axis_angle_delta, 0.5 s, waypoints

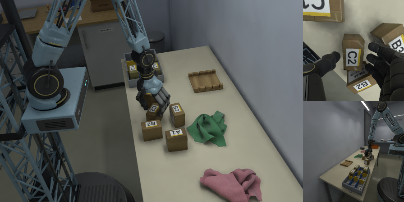R 473 132 85, 8 -4 -100, 88 -46 9, 64, tips 0 -45 176, 30 43 178, 0 43 178, -30 43 178. Camera 502 -1017 1019, -3 79 -61, 100 -4 -9

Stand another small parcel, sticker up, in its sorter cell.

position: -0.1 0.0 -0.1; rotation: 0.29 -0.92 -0.27 0.1; gripper: 5.4; thumb: 0.0 0.5 0.0; index: 0.0 -0.5 0.0; middle: 0.0 -0.5 0.0; ring: 0.0 -0.5 0.0
